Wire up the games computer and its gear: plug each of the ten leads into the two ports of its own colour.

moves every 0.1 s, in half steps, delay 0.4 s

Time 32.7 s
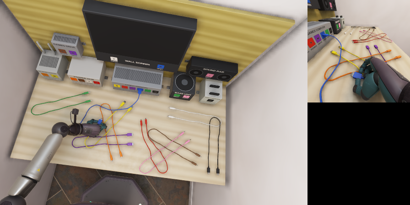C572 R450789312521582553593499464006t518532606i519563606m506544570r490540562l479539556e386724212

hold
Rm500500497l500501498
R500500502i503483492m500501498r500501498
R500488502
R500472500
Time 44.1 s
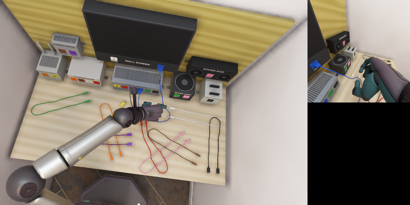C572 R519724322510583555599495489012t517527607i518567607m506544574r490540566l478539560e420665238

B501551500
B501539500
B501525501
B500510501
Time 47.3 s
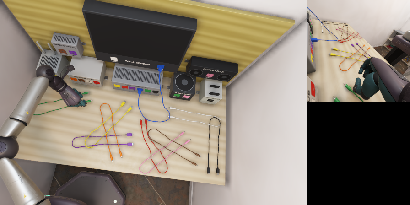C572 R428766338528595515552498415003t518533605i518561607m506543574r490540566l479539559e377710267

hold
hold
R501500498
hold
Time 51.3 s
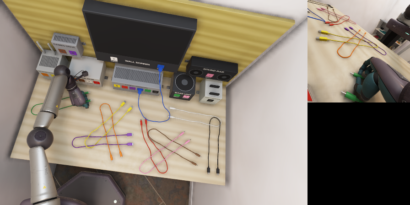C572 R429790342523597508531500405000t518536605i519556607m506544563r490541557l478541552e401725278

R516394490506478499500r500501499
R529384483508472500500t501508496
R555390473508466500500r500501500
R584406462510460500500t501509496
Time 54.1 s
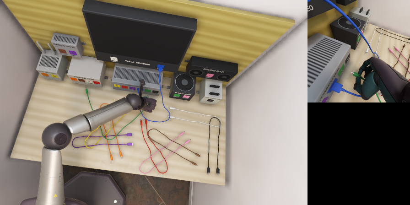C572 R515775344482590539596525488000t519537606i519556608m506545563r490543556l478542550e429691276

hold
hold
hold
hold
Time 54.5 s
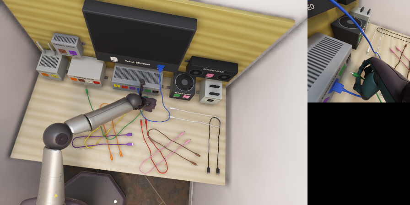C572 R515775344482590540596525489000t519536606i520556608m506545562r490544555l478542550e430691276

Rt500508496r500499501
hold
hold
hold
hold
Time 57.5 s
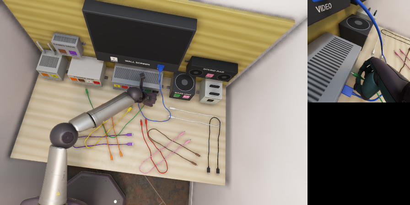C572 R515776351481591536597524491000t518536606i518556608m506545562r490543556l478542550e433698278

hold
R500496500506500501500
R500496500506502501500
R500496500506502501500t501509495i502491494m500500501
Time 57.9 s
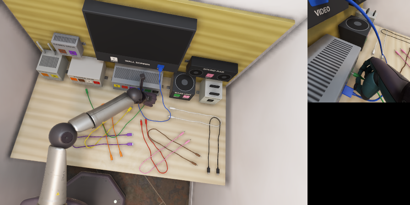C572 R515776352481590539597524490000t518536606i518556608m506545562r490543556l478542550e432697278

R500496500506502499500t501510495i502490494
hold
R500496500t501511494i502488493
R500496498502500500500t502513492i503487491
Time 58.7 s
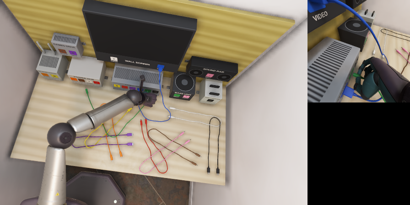C572 R516776352483588544597524490000t519537606i523557609m506545563r490543556l478542550e432696277

hold
hold
hold
hold
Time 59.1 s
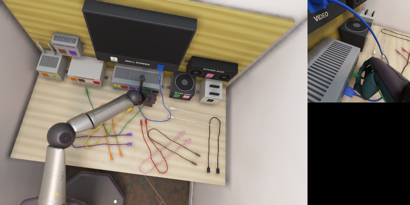C572 R516775352482588544597524490000t518537606i518557608m506545563r490543556l478542550e431695277

hold
R500498502
R499498504
R500498508
R500498510
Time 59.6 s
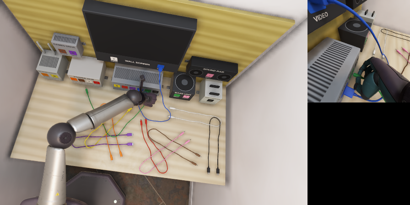C572 R516775352482588544597524490000t518537606i518557608m506545563r490543556l478542550e432695277

R499498513
R499498513
R499498513
R498498511
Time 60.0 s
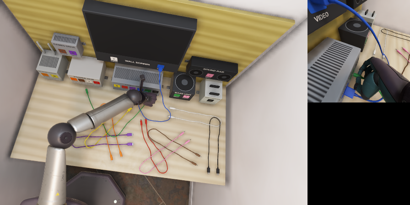C572 R516775353483588544597524490000t518537606i518557608m506545563r490543556l478542550e432696277

R498498511
R498498511
hold
hold
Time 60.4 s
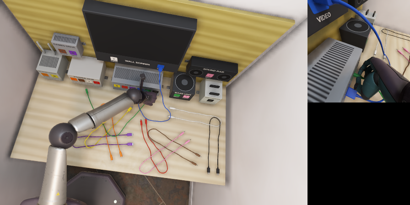C572 R516775354483588544597524490000t517537606i518557608m506545563r490543556l478542550e432697278

R499498506t503513493i503486491
R500498502t501504498i501495497
Rt500499500i500501500
R500498500t500497500i499503500
Rt500495500i499505500
hold
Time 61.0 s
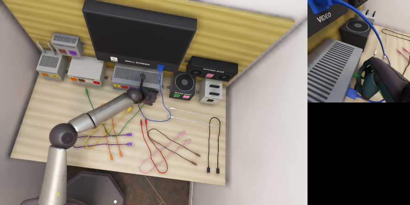C572 R516776354483588544597524490000t517537606i518557608m506545563r490543556l478542550e433698278

Rt500498500i499503500
R500496492t501500500i500502500m500499505r500499502l500499501
R501486487i500501500m500500506r500498506l500499504
R503476479m500500506r500499504l501497507
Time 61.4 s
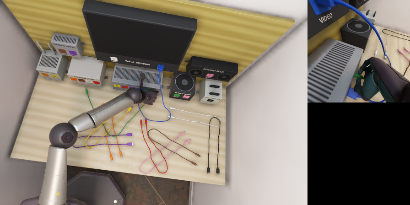C572 R516775355483588545597524491005t516533606i518561608m506545563r490543556l478542550e433697278

R502468467501498498500m500500505r500499503l501499504
R499464451501494496500m500499505r500498504
R482462432504488493500m500499504l500500502e465424473
R461464419504482491500m500500502l500500502e458402461
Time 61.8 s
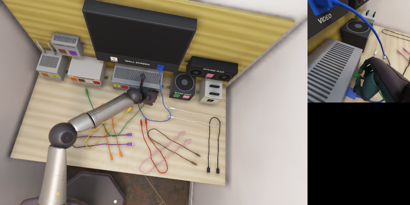C572 R516775354483588545597524491006t517532606i518563608m506545568r490541560l478541553e432697277

R425472423506480490500t500499501m500500501r500500502e444396452
R396480440506480488500r500501501l500500502e436404447
R373492468504484491500r500501501
R364500491504486491500r500501501
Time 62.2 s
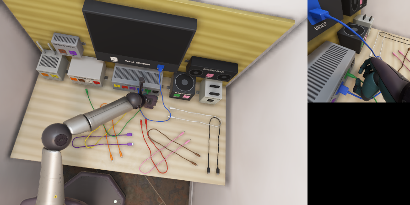C572 R515769347483588545597522495006t517532606i518563608m506544574r490539564l478540557e430689275

R360504506503488493500l501499501
R361506512503488495500
R362506514503490495500
R362508514505490495500
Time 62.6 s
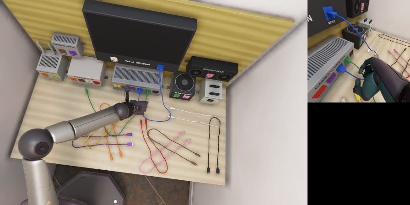C572 R499766338483587546599516505007t517531607i518563608m507544574r490540566l478540559e420673267

R360508514505490495500
R360508514505488495500
R362508514505488495500
R362510516505488495500
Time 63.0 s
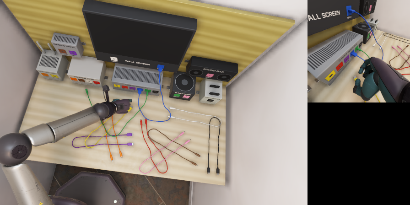C572 R477767340483587547599513512007t517531607i518563608m507544574r490540566l479539560e406669262

R364516517505488495500
R370524522507484494500
R391540527508482492500
R421550531510480491500
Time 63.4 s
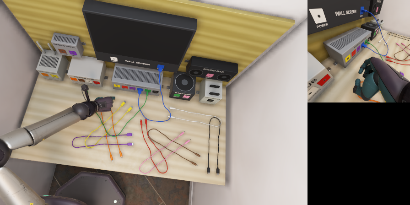C572 R454768342483586548598509518007t517531607i518563608m507544574r490540566l479539560e389672257

R455552529508482492500
R479544523507486494500
R495528514503490497500
hold
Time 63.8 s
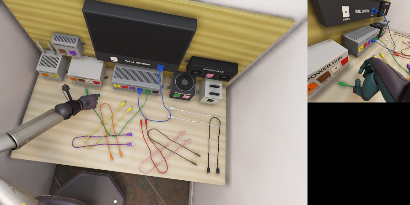C572 R434773346483585550596504527007t517531607i518563608m506544574r490540566l479539560e374679252

hold
hold
hold
hold
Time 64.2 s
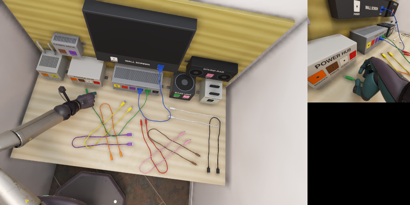C572 R430780350482584551594500534007t517531607i518563608m507544574r490540566l479539560e376681256

R501498498
hold
R503498497
hold
hold
R501498498
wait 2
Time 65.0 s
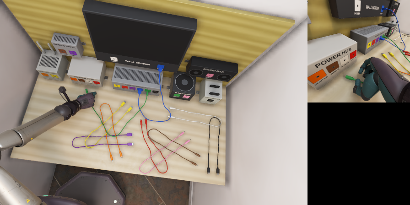C572 R430780350481584551594500535007t517531607i518563608m507544574r490540566l479539560e378681256

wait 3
R496508511
R493518522
R488528536
R486532538502500500500
R489532531
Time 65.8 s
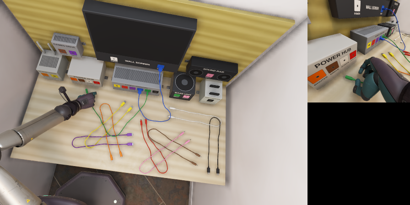C572 R430780350481584551594500535007t517531607i518563608m507544574r490540566l479539560e378680256

R494528520
R498526511
R501522506
R500516502
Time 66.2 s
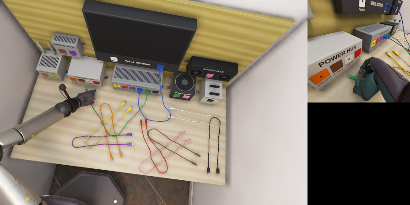C572 R428785356481584551594500535007t517531607i518563608m506544574r490540566l479539560e375688258

hold
hold
Rt500505500i500494500
hold
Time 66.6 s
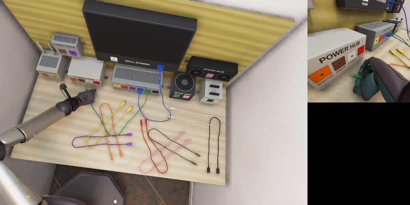C572 R428789358481584551594500535007t517531607i518563608m507544574r490540566l479539560e374694260

R501502498i501494500
Rt500501500i501494500
Rt500501498i501496497l500500499
Rt501509494i502489493m500500497r500500497l500500498
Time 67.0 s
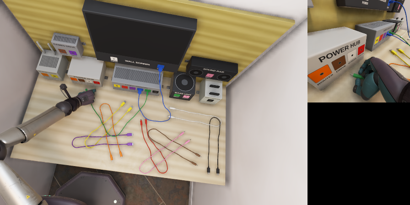C572 R427789358481584552594500535003t518533607i518560608m507544574r490540566l479539560e374695260

R500502498t502517490i504484489l501500497
Rt502518490i504483489m500500497r500500497
Rm500500497r500500497l501500497
R500502498m500500497r500500497
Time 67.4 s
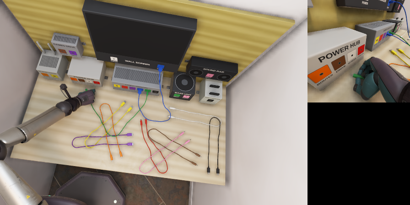C572 R428789358481584552594500535001t518534606i519556608m507544574r490540566l479539560e374695260

Rm500500497r500500497l500500498
Rm500500497r500500497l500500498
hold
Rm500500497r500501497l500501498
hold
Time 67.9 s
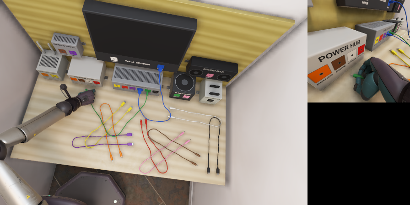C572 R428789358481584552594499535000t518535606i519556608m507544569r490540561l479539555e374695260

Rm500500497l500501498
Rm500501498r499501499
R500496498
R500484498
R499466494500502500500r500501499l500501499
R499448488500504500500t501514492i503486491
R501428477498508500500t501509495i502490494m500500499r500501498e456490459
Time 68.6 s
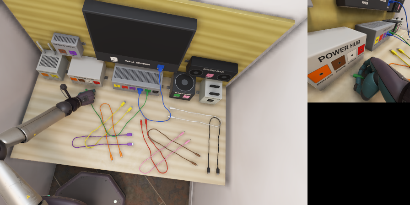C572 R428789358481584552594500534000t518535606i519556608m507545563r490541557l479540552e374695260

R500410465498510499500t501508496i502492495r500501499l500501500
R508394455496514499500
R521386448496516499500t501509495i502491494
R546392442496516499500t501511494i502489493m500500501
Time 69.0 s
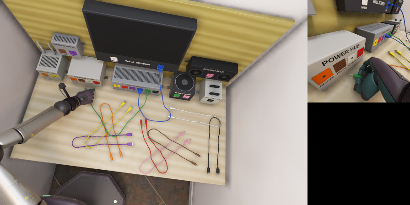C572 R427785357482584552594500534000t518535606i519556608m507545563r490542556l478541551e372693259

R574404440496516499500t501513493i502487492
R599422438496516499500t501514492i503486491
R620440441496514499500i503487492
R630452443498512500500t501509496i502491495m500500499
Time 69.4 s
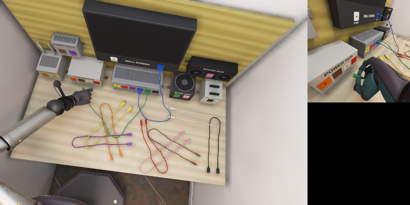C572 R429768351486585551596500527000t518535606i519556608m507545562r490543555l478542551e364690250

R635460444498510500500t501508496i502492495
R637466444498510500500
R640468447498512499500e585448521
R641474451498512499500e590458524
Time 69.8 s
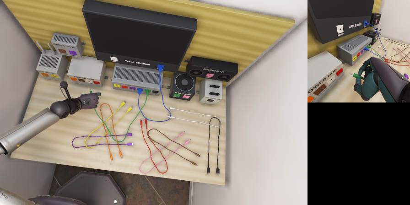C572 R444756341491586550598500518000t518535606i519555608m507545563r490543555l478542551e367680246

R644480456498512499500e595466527
R645488462496510499500e606470531
R647494468498510500500e611478534
R647502472498510500500e611490536
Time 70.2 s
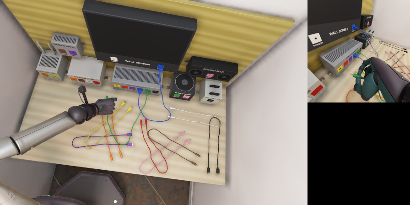C572 R466751333494587550599500513000t518535606i520556608m507545562r490543555l478542551e382667249

R647508478498510500500e611502538
R646516484498510499500e612516540
R646524491498510499500
R645530495498510499500
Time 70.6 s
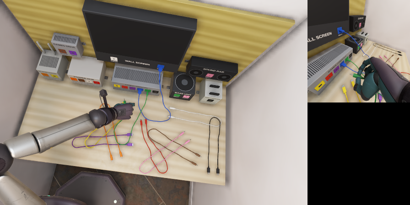C572 R489749327497588548600500507000t518535606i520556608m507545562r490543555l478542551e398662254

R644536499498510500500t502510495i501490494m500500501
R642540502498510500500t501512494i501488493
R641542504498508500500t502514492i502487491
R637544507500508500500t502515491i501485490
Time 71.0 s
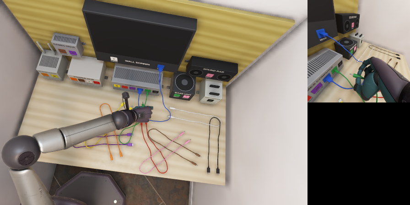C572 R513752325500588547600500501000t518535606i520556608m507545562r490543555l478542551e416663260

R631548515500508500500t503517490i503484489
R614550523500508500500t502517489i504483488
R594550532498508499500
R567550540498508499500
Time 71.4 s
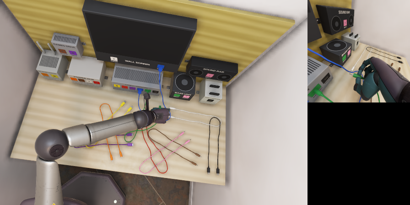C572 R535758326502589545600500496000t518536606i519555608m507545563r490543555l478542551e433673267

R546550549500508498500
R526548551500506500500
R515540546500506500500t502513492i503487491
R506528534t501509495i502491494m500500499l500500499
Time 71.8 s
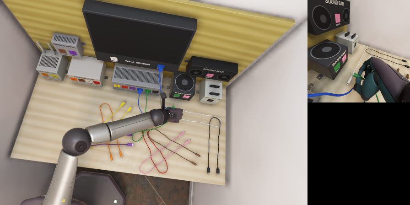C572 R554766330503589545600500492000t518536606i519555608m507545563r490543555l478542551e448688271

R502516518t501507496i502492495
R499506506
Rl501500501
hold
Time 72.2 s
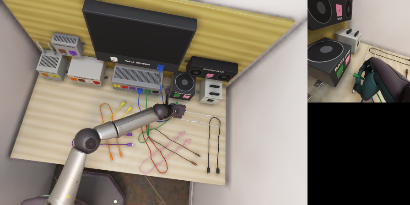C572 R559774338505590544599500489000t519536606i519555608m507545563r490543555l478542551e453703274

hold
hold
hold
R498496499
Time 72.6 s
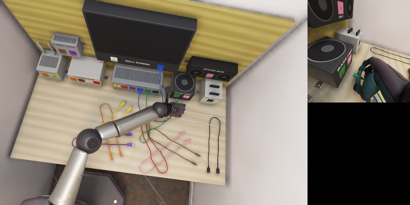C572 R559776339505590544599500488000t519535606i520555608m507545562r490543555l478542551e454707274

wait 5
R501502512498502499500
R502504524496504499500
R501506533
R501504529
R500500518
hold
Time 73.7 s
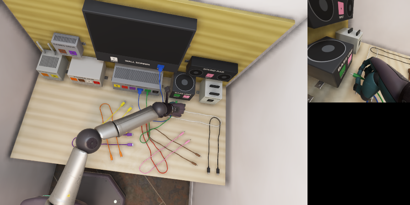C572 R559775340505590544599500488000t519535606i520555608m507545562r490543556l478542551e454707275

hold
hold
hold
hold
